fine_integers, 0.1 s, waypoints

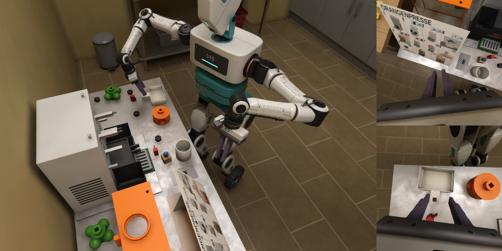R 259 -429 98, -28 19 -94, 55 83 1, 62. L 459 328 316, 26 1 -97, 1 -100 -1, 17. Base. Camera 987 642 1190, -48 -45 -75, -68 73 0
25912,-42924,9783,-8118,-26928,-1487,6217,45852,32842,31641,-31082,-79,-4076,1693,0,0,0

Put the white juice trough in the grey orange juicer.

25233,-44109,9280,-7513,-27001,-1346,6217,45866,32847,31627,-31023,48,-4075,1693,0,-5,-1
